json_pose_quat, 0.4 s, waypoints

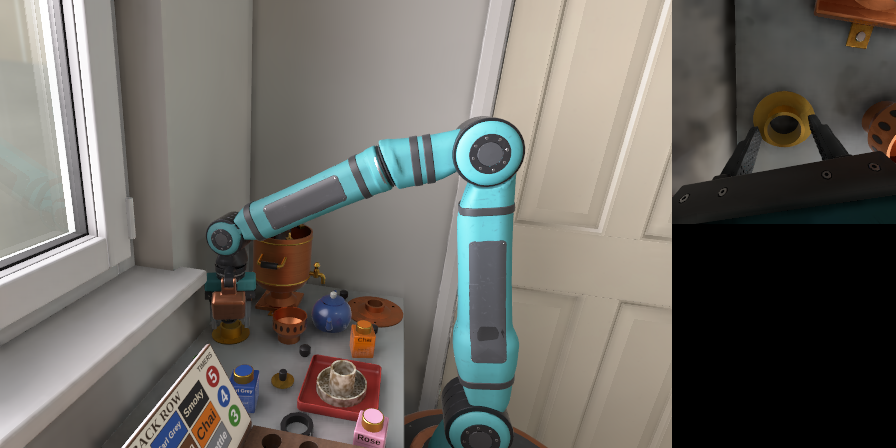R 590 256 32, 0 0 -100, -68 -74 0, 63. Camera -66 806 558, 54 -79 -30, -81 -58 8
{"arm": {"position": [0.590, 0.256, 0.032], "rotation": [0.001, 0.932, -0.363, -0.001], "gripper": 0.063}}

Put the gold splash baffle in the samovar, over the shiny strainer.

{"arm": {"position": [0.589, 0.256, 0.031], "gripper": 0.023}}
